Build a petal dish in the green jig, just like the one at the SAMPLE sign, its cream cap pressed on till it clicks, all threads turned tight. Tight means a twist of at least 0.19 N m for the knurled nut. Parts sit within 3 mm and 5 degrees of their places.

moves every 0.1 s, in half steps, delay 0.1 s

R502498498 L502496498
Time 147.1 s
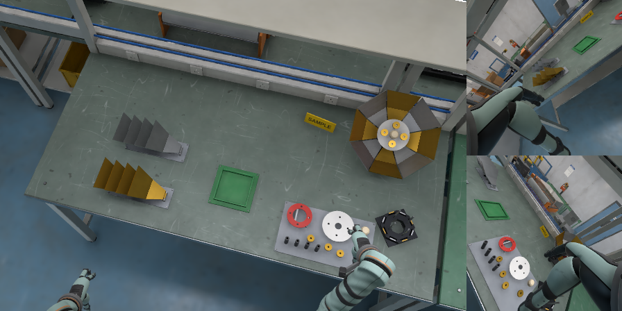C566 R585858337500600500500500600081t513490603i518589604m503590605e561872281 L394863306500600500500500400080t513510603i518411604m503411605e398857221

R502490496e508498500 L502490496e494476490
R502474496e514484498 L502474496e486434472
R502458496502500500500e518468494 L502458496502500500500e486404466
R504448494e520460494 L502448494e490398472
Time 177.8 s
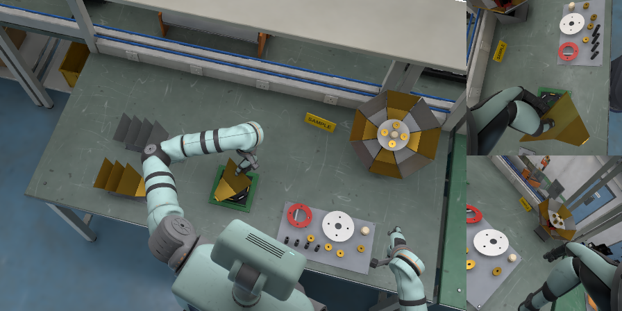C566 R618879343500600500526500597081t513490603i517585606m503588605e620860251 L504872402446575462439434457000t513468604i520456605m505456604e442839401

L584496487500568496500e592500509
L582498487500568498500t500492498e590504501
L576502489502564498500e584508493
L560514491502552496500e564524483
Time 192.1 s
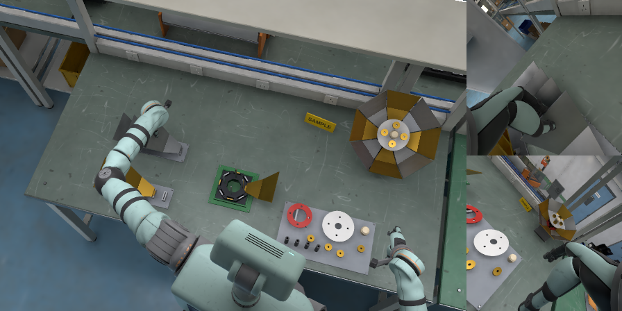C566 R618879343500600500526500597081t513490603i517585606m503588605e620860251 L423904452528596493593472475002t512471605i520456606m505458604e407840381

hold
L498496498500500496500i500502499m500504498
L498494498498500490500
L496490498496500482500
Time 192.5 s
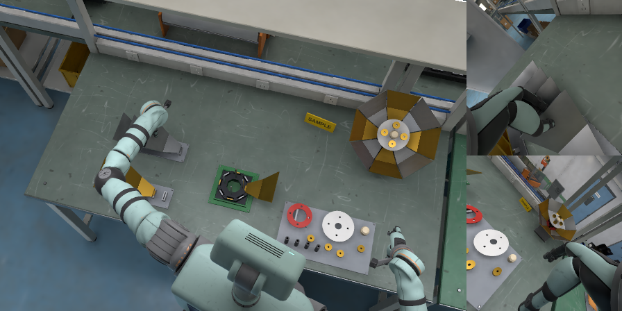C566 R618879343500600500526500597081t513490603i517585606m503588605e620860251 L423904452530595492592469475000t513468604i520455605m506456605e406840381

L496488498494500474500
L494488500494500470500
L494488500492500468500
L498486498492502470500i499504499m499505498
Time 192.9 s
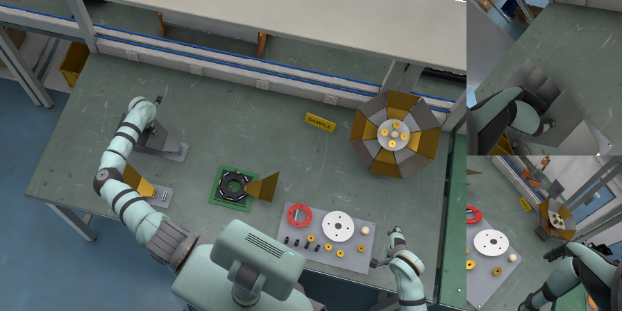C566 R618879343500600500526500597081t513490603i517585606m503588605e620860251 L423902452548587487584450477000t513468604i520456605m506456604e406839380

L506482496494504472500
L520466494494508478500
L538450491496516486500
L556434487498524494500
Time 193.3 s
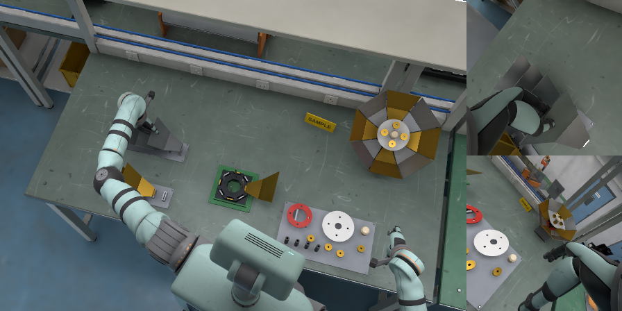C566 R618879343500600500526500597081t513490603i517585606m503588605e620860251 L426896452563575480571434476000t513468604i520456605m506457604e406839380

L570424485498528498500
L578424483500532500500
L580428483500534500500e514482520
L582440483498540500500
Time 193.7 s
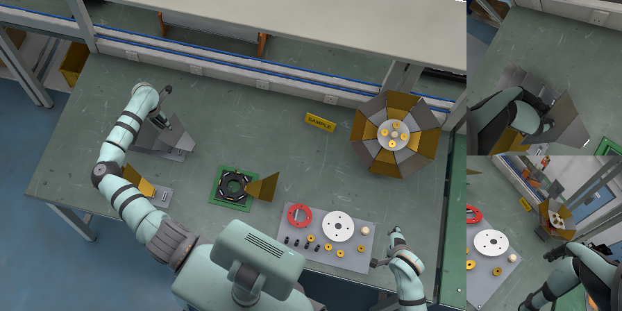C566 R618879343500600500526500597081t513490603i517585606m503588605e620860251 L441881448557575466564433461000t513468604i520456605m506457604e405833383

L588452483500550500500
L596468483500558500500
L602482481500564500500
L606490481500568500500e567524537
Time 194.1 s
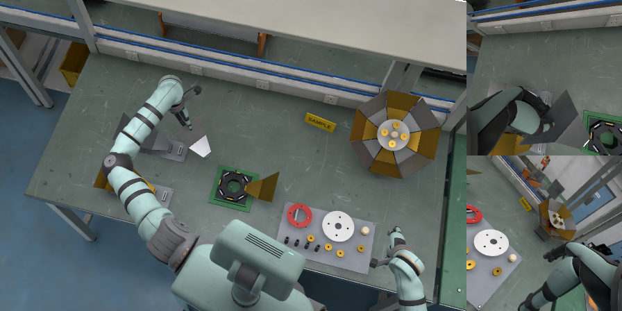C566 R618879343500600500526500597081t513490603i517585606m503588605e620860251 L461873444539575446544434439000t513468604i520456605m506457604e413831389

L606494479500570500500e577528537
L606496477502570498500e578524533
L608496475502570498500e584520531
L608496475500570500500e592518527
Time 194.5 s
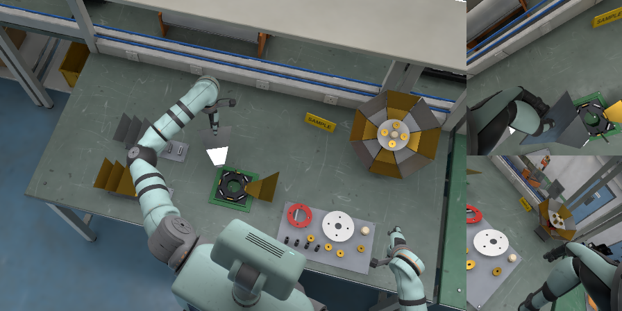C566 R618879343500600500526500597081t513490603i517585606m503588605e620859251 L484872439505575434506434425000t513468604i520456605m506457604e429836397

L606496475502570500500e598516521
L606496473502572498500e596506517
L606496473500572498500e596496513
L604498473502570498500e602502505
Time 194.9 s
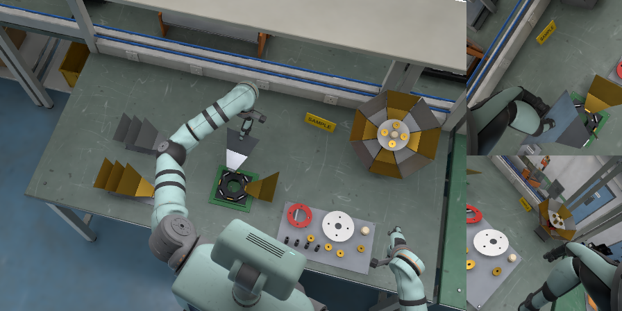C566 R618879343500600500526500597081t513490603i517585606m503588605e620859251 L507872434469575442465434433000t513468604i520456605m506457604e450839402

L598500473502566498500e602510493
L580512475502556498500e588518483
L558526479500542498500e566524479
L528544486500524498500
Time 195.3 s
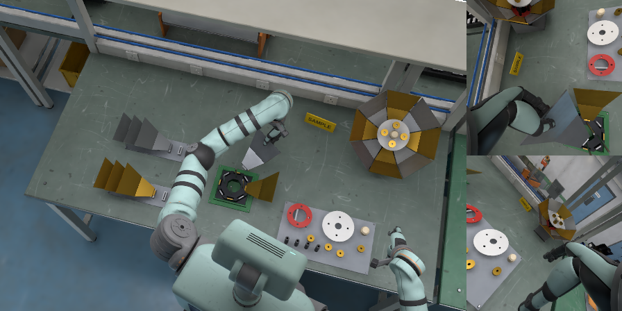C566 R618879343500600500526500597081t513490603i517585606m503588605e620859251 L527874429447576463438435456000t513468604i520456605m506457604e471841401

L504560490502510498500
L494564494
L490560494
L492544494500500500500
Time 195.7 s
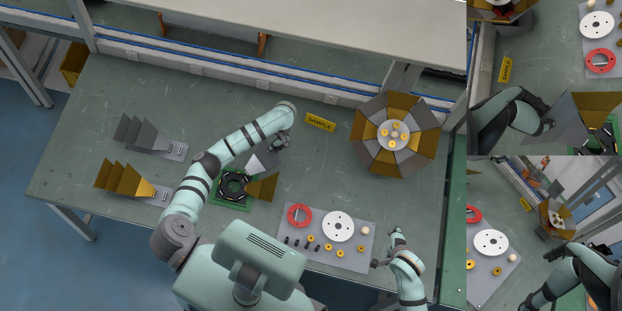C566 R618879343500600500526500597081t513490603i517585606m503588605e620860251 L529888428444576467434435461000t513468604i520456605m506457604e476848397

L494526496t500492497
L496510498
hold
hold
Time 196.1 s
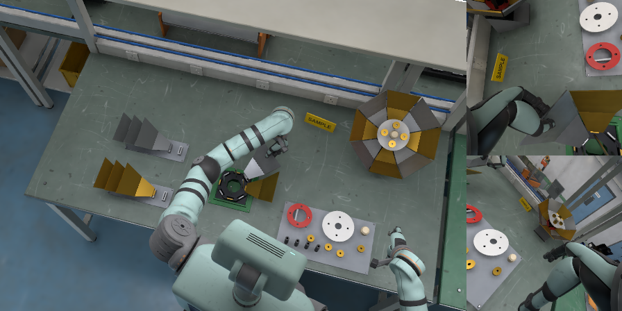C566 R618879343500600500526500597081t513490603i517585606m503588605e620860251 L528894427444576467434435461000t513469604i520456605m506457604e475852395

hold
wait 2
L496496500
hold
hold
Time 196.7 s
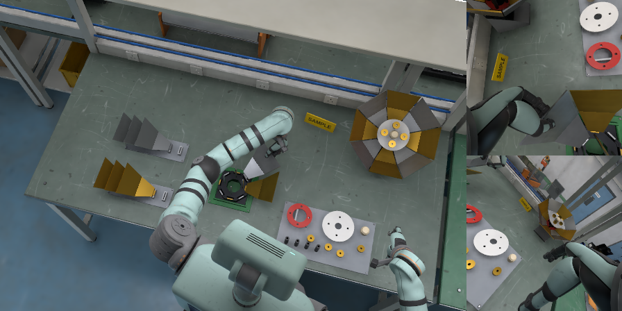C566 R618879343500600500526500597081t513490603i517585606m503588605e620860251 L528894427444576467434435461000t513469604i520457605m506458604e475852395

L496498498
hold
hold
L496508500494506498500
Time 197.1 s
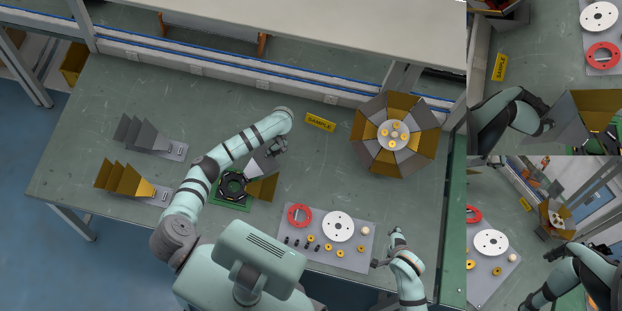C566 R618879343500600500526500597081t513490603i517585606m503588605e620860251 L527894427444576467434435461000t513469604i520457605m506457604e475852395

L494518502490510494500
L494516500
L496508498
L498504498500500500500
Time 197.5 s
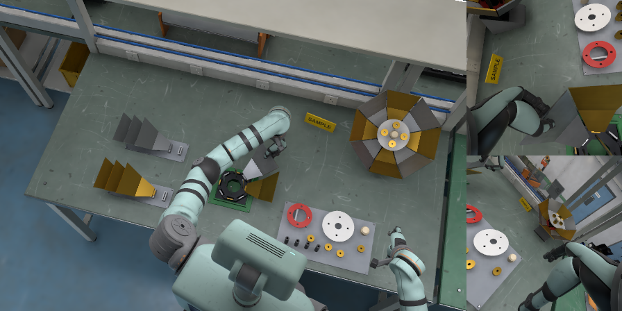C566 R618879343500600500526500597081t513490603i517585606m503588605e620860251 L527897428445576466431435467000t513469604i520457605m506458604e475853394

L498502498
L500502498
L502502500
L502502502
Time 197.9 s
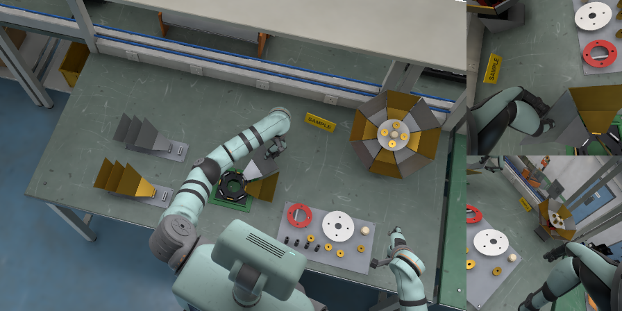C566 R618879343500600500526500597081t513490603i517585606m503588605e620860251 L527899428445576466431435467000t513469604i520457605m506458604e475853394

L500504502
L496504498
L492502496
L494500496
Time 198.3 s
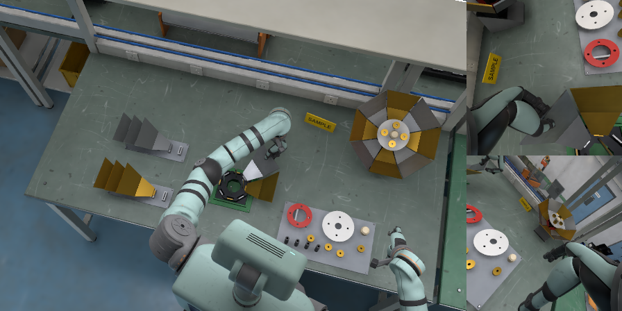C566 R618879343500600500526500597081t513490603i517585606m503588605e620860251 L527900428444576466431435467000t513469604i520457605m506458604e476853394

hold
hold
hold
L496500498
L496506498t500491497i499502499
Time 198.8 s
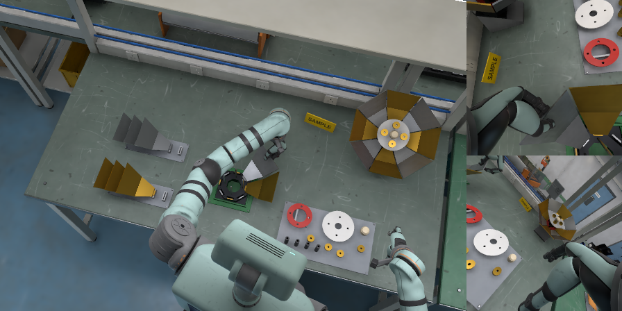C566 R618879343500600500526500597081t513490603i517585606m503588605e620860251 L527900428445576466431435467000t513469604i520457605m506458604e476854394

L496508498500500498500
L498506498
L498502498
L498500498
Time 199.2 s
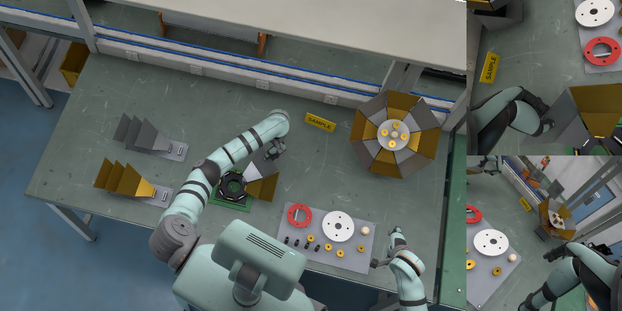C566 R618879343500600500526500597081t513490603i517585606m503588605e620860251 L527902428445576466431436467000t513468604i520456605m506457604e475855393

hold
hold
Lt500494498i500502499m499502499
Lt500498500i500501500m500501500
Lt500501500i500499500m500499500
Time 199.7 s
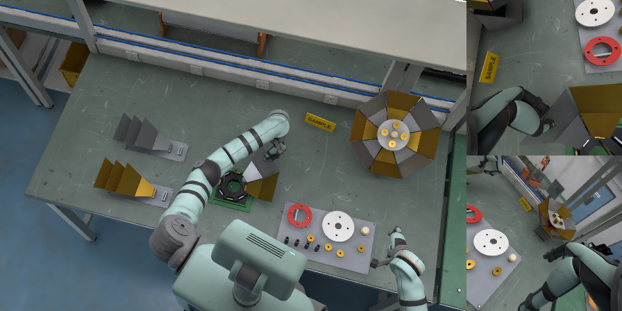C566 R618879343500600500526500597081t513490603i517585606m503588605e620860251 L527903428445576466431436467000t513469604i520456605m505457604e476855393

Lt500501500i500498500
Lt500502500i500498500m500498500
Lt500502500i500497500m500497500
Lt500505500i500493500m500492500
Li500493500m500492500
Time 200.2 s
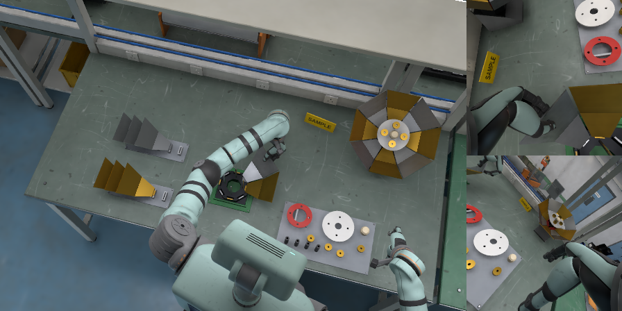C566 R618879343500600500526500597081t513490603i517585606m503588605e620860251 L527903428445576466431436467005t512471604i520453605m505454604e476855393

Lt500503500
Lm500497501
L498496500
L502490502
L506484504m500499500
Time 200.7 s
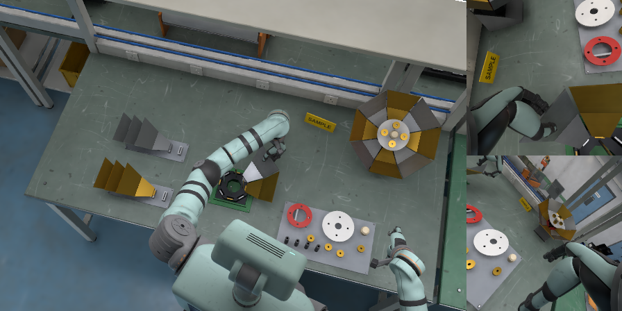C566 R618879343500600500526500597081t513490603i517585606m503588605e620860251 L527903428445576466431436467015t512475604i520447605m506447605e476855393

L512474508
L518468510
L516472510
L510480506
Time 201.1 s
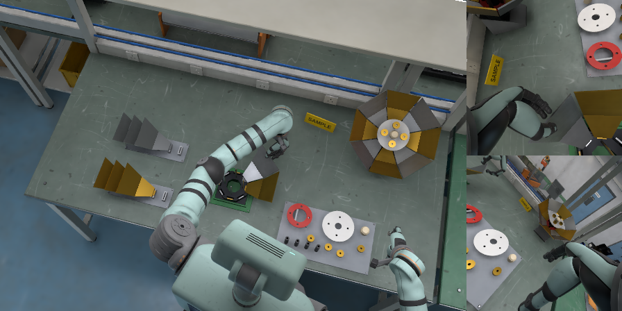C566 R618879343500600500526500597081t513490603i517585606m503588605e620860251 L530898430445576466431436467016t512475604i520447605m506446605e479851394

L504488502
hold
hold
L486484498502498500500
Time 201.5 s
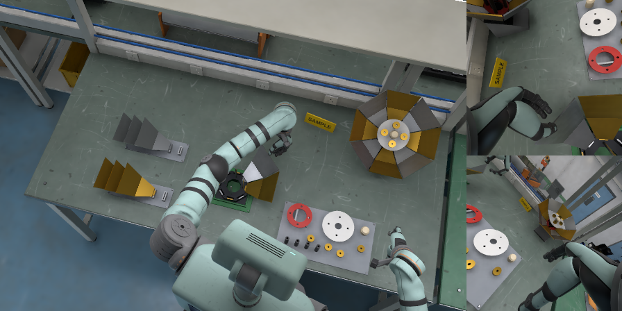C566 R618879343500600500526500597081t513490603i517585606m503588605e620860251 L532896431445576466431436467016t512475604i520447605m506446605e482849395

L474468496502494498500t500499500m500501500
L456456493502484496500
L436450491502474496500
L412464487502462496500
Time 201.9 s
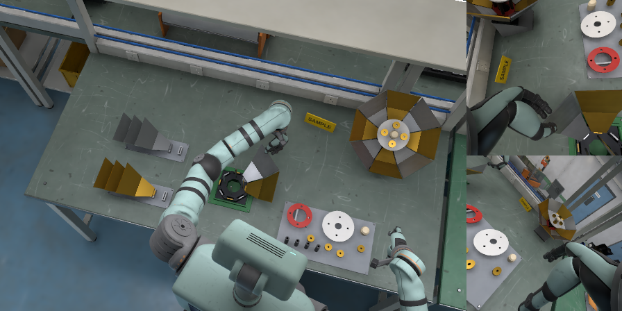C566 R618879343500600500526500597081t513490603i517585606m503588605e620860251 L527890430448578464432437462015t512475604i520447605m506447605e474850396

L396484485504452496500e384518494
L390494486506446496500e380516482
L388496486506444496500e378506474
L388496484506444496500e380500466
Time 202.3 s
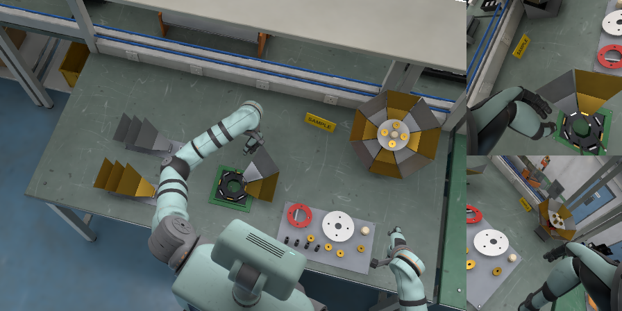C566 R618879343500600500526500597081t513490603i517585606m503588605e620859251 L506885427466582453447442438015t512474604i520447605m506447605e448854395

L388496482506444498500e385494460
L388496484506444500500e391486451
L390496484508444500500e397480445
L390496482508444500500e403476437
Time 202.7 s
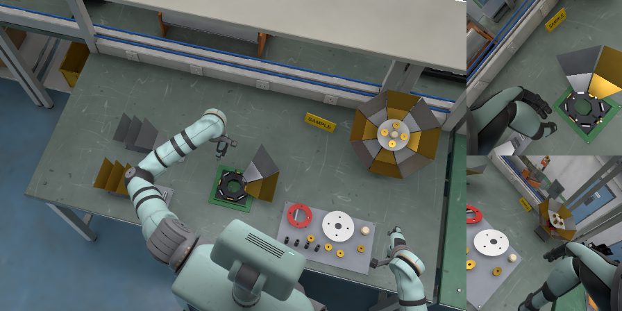C566 R618879343500600500526500597081t513490603i517585606m503588605e620860251 L482885423490585449477448418015t512474604i520447605m506447605e422853386

L390496480508444502500e411474433
L390496482508444504500e421470431
L390498482506446504500e431470429
L390496480506446504500e441472427
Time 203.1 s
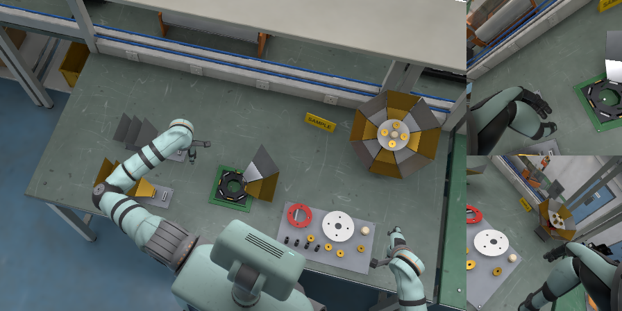C566 R618879343500600500526500597081t513490603i517585606m503588605e620860251 L459885420510589455514454412015t512474604i520447605m506447605e401847370

L390496480508444506500e449476425
L392496479508444508500e459480429
L392496479506444508500e467482434
L392496479504444510500e473482440
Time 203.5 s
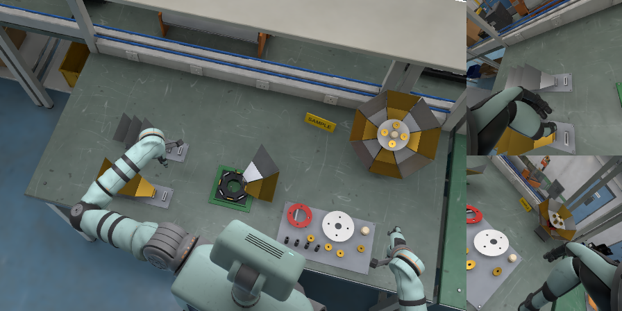C566 R618879343500600500526500597081t513490603i517585606m503588605e620860251 L435884416524592468551460424015t512474604i520447605m506447605e390842354

L392498479504444510500e479484444
L392498479504444510500e483484450
L396498479504446510500e487486458
L414506481502454510500e492492470
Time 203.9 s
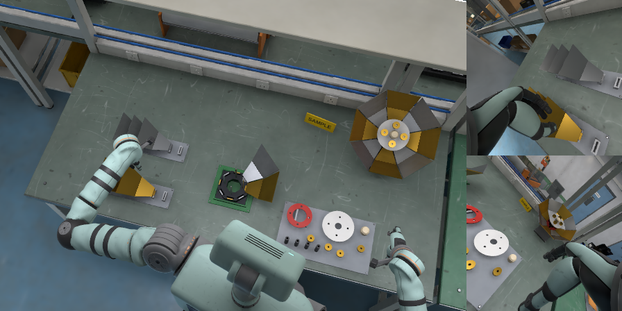C566 R618879343500600500526500597081t513490603i517585606m503588605e620860251 L411884412530594483580466451015t512474604i520447605m506447605e385839341

L434518485500462508500e498502482
L466530490500476506500
L492536494
L502530498500498502500
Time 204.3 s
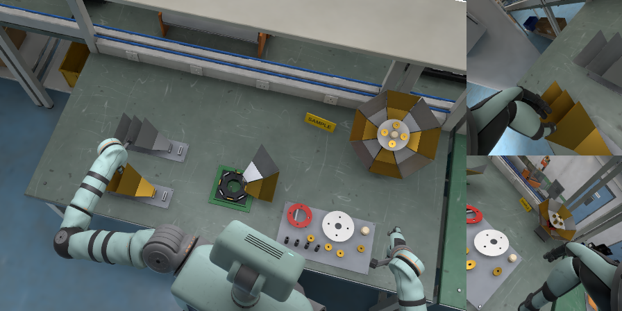C566 R618879343500600500526500597081t513490603i517585606m503588605e620860251 L397888410528596492592471475015t512474604i520447605m506447605e384839336

L504520498
L504508498
L502500498
hold
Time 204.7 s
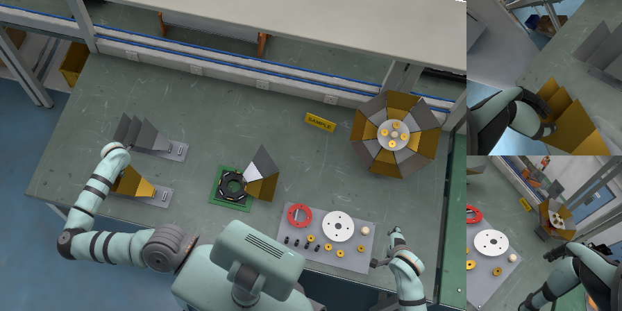C566 R618879343500600500526500597081t513490603i517585606m503588605e620860251 L398894409528596492593471476015t512474604i520447605m506447605e385842335

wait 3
L502496498
hold
L502496500
hold
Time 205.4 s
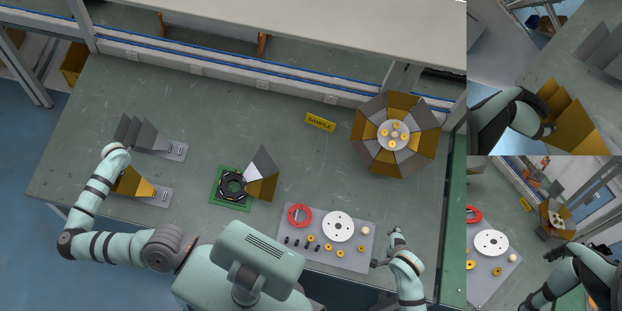C566 R618879343500600500526500597081t513490603i517585606m503588605e620860251 L398894409528596492593471476015t512474604i520447605m506447605e385842335

hold
hold
L506518498
L510536500
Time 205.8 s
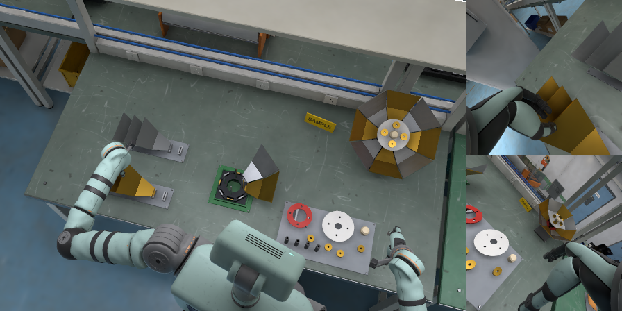C566 R618879343500600500526500597081t513490603i517585606m503588605e620860251 L398894409528596492593471476015t512474604i520447605m506447605e385842335

L510536500
L510530496
L508520496
L504512498e508518496
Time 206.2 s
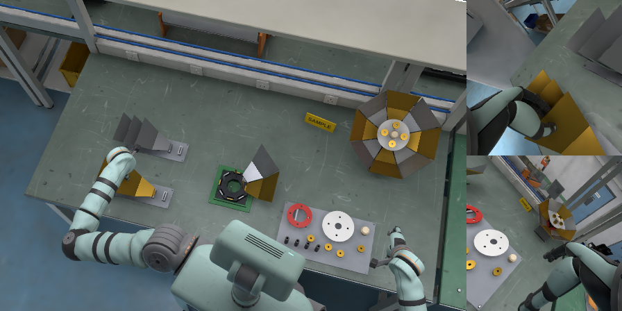C566 R618879343500600500526500597081t513490603i517585606m503588605e620860251 L400903409528596492593471476015t512474604i520447605m506447605e387847336

L502504498e506512496
hold
hold
Lt500498500i500502500m500503500
Lt500496500i500505500m500505500
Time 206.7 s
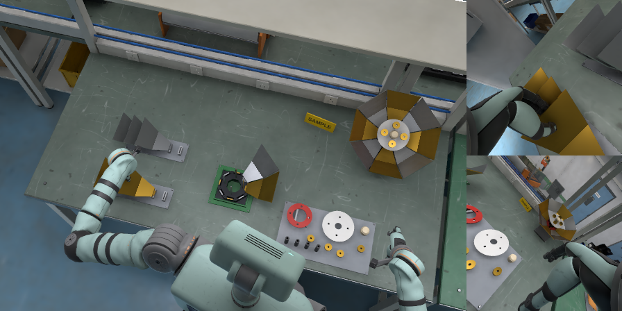C566 R618879343500600500526500597081t513490603i517585606m503588605e620860251 L400904409528596492593471476015t512474604i520447605m506447605e388849335

Lt500496500m500505500
Lt500496500i500505500m500505500
Lt500496500i500505500m500505500
Lt500496500i500505500m500505500
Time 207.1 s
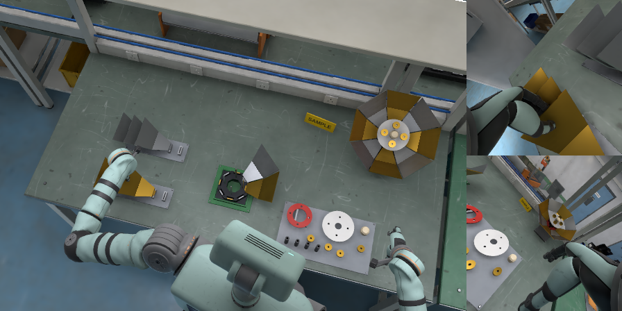C566 R618879343500600500526500597081t513490603i517585606m503588605e620860251 L401904409528596492593471476006t513470604i520452605m506452605e388849335

Lt500496500i500505500m500505500
Lt500497499i500501499m500501499
Lt501493497i499503498m499502498
Lt501490496i499504497m499503497
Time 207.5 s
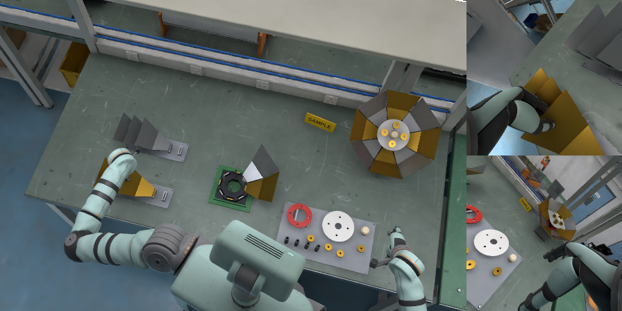C566 R618879343500600500526500597081t513490603i517585606m503588605e620860251 L400904409528596492593471476001t512469605i520455606m506456606e388849335

hold
Lt501491497i499504499m500505498
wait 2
L500496500500500496500
L498494500498500490500
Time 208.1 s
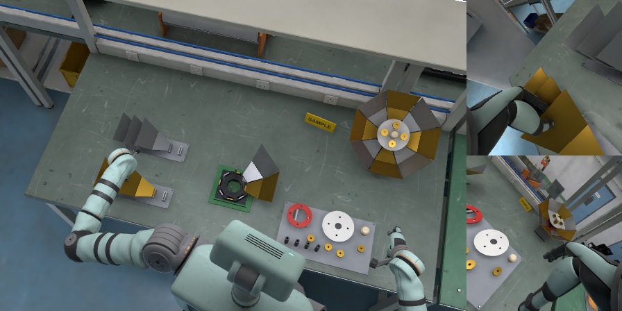C566 R618879343500600500526500597081t513490603i517585606m503588605e620860251 L401904409528596492593471476000t513468604i520455605m506455605e388849335

L496492498496500482500
L496490500494500476500
L496490500494500472500
L496490500494500470500
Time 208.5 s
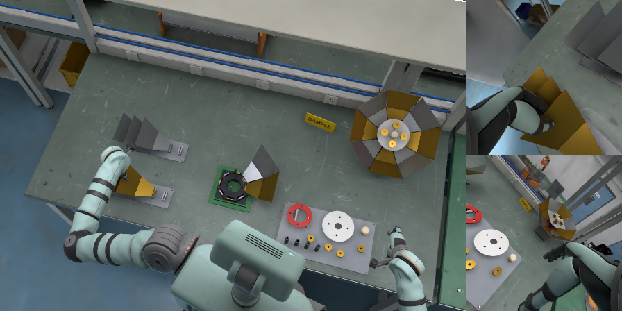C566 R618879343500600500526500597081t513490603i517585606m503588605e620860251 L400903409540591489588459477000t513468604i520456605m506456605e388848335

L498488500492500470500
L502482502492502472500
L516468508494506478500
L534454514496510484500
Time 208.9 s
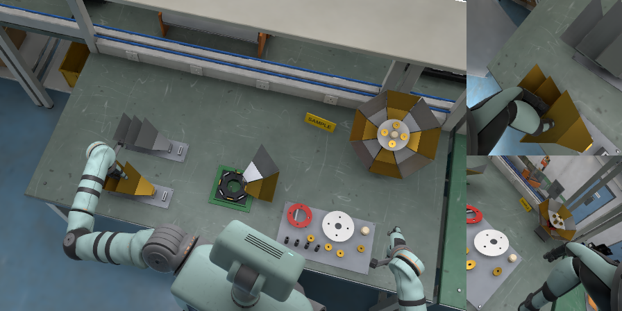C566 R618879343500600500526500597081t513490603i517585606m503588605e620860251 L401900409559579484576438479000t513468604i520456605m506456605e387847337

L552440519498514492500e492468532
L566428523500518498500e495462542
L572424525500520500500e497454550
L574426527500522500500e501450556
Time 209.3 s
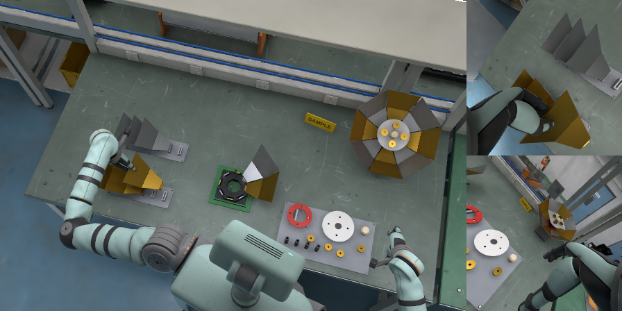C566 R617879343500600500526500597081t513490603i517585606m503588605e620860251 L412888413563574476569433473000t513468604i520456605m506456605e386840344

L578436529500526500500e509456562
L584450531500530500500
L592464533500536498500
L598476535500542498500e541488581
